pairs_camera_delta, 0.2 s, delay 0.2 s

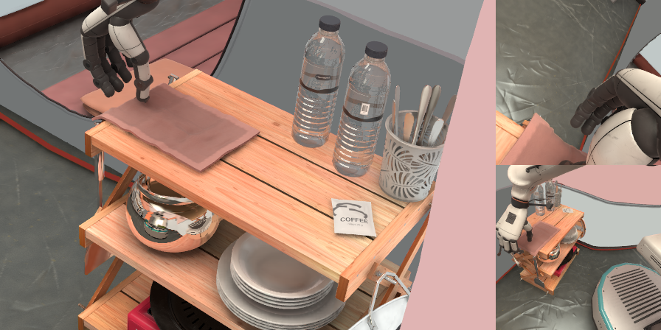R -210 -133 1391, 15 84 53, -80 -22 57, 52, tips 21 30 177, 30 103 178, 6 103 178, -18 104 173, -39 107 155. Camera 1273, 10 -80 -60

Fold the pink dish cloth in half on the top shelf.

position x=-1 y=+6 z=+4 rotation rx=-1.1 ry=+0.5 rz=-0.8 grip=+1 thumb thumb_x=+0 thumb_y=+0 thumb_z=+0 index index_x=+0 index_y=+0 index_z=+0 middle middle_x=+0 middle_y=+0 middle_z=+0 ring ring_x=+0 ring_y=+0 ring_z=+0 little little_x=+0 little_y=+0 little_z=+0
